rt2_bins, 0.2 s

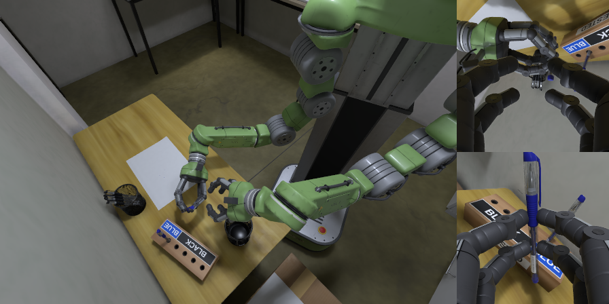R 547 -378 129, 91 36 -23, 42 -80 43, 5, tips 18 -10 146, 18 11 146, -18 10 146, -18 -9 146. L 509 -282 230, 0 -72 -69, 84 38 -39, 27, tips 19 21 146, 18 -22 147, -18 -22 147, -18 21 146. Base. Camera 694 -109 805, -48 -32 -82, -50 87 -4

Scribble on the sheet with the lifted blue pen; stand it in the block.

0 155 109 134 166 127 127 255 128 128 128 128 129 128 128 128 128 128 128 128 128 127 138 128 128 128 200 128 128 128 128 128 128 128 128 128 128 128 128 128 128 128
